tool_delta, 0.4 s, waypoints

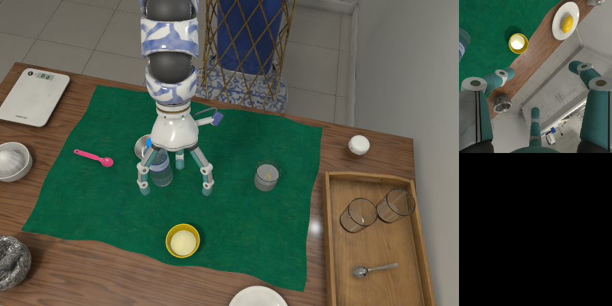R -76 648 292, 0 89 -45, 1 -45 -89, 105, tips 0 -47 147, 59 34 147, -59 34 147. Camera 986, 4 88 48, 100 -5 0

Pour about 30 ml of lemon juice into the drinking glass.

R501480540500500500499t500500500i500500500m500500500
